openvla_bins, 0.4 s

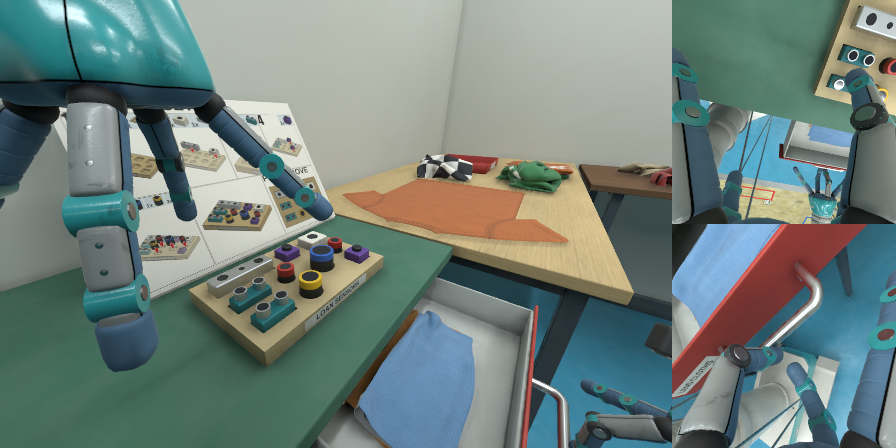R 235 226 240, -54 54 64, 59 79 -17, 10, tips 0 -10 121, 96 0 109, 0 13 123, -96 0 109. L -99 13 153, 0 92 38, -37 -35 86, 126, tips 0 73 123, 94 0 111, 0 -73 123, -95 0 110. Base. Head 0 22. Camera 1010, 0 -93 -38

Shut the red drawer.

101 120 148 128 128 128 48 128 126 129 128 128 128 128 128 128 128 128 128 128 128 128 128 128 128 255 128 128 128 128 128 128 128 128 128 128 128 128 128 128 128 128 128
